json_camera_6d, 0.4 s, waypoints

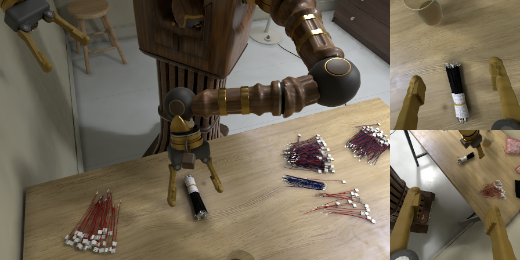R -293 -177 603, 63 70 33, -48 68 -55, 100. L 1 146 612, 15 95 27, -94 22 -25, 100. Camera 639, 5 -64 -77
{"right": {"position": [-0.293, -0.177, 0.603], "rotation": [0.614, -0.192, -0.766, -0.475, 0.684, -0.553], "gripper": 0.100}, "left": {"position": [0.001, 0.146, 0.612], "rotation": [0.292, 0.216, -0.932, -0.945, 0.216, -0.246], "gripper": 0.100}}

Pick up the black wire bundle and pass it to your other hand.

{"right": {"position": [-0.293, -0.177, 0.603], "rotation": [0.614, -0.192, -0.765, -0.476, 0.683, -0.554], "gripper": 0.100}, "left": {"position": [-0.005, 0.131, 0.648], "rotation": [0.285, 0.218, -0.933, -0.948, 0.210, -0.241], "gripper": 0.073}}
